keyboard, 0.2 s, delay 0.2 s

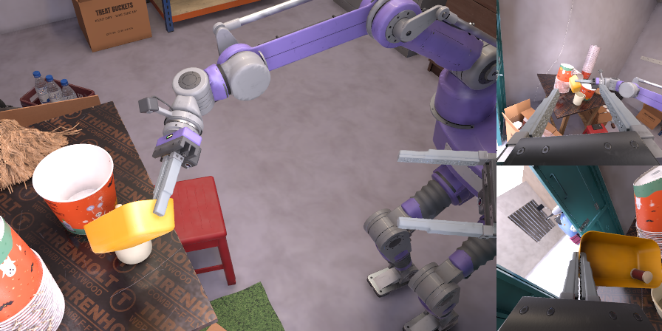R -150 600 471, -19 24 -95, -72 63 30, 2. L 204 471 400, -99 7 16, 12 -38 92, 80. Camera 851, -1 73 69, 100 1 0

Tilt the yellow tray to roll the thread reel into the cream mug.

R> d1 x2
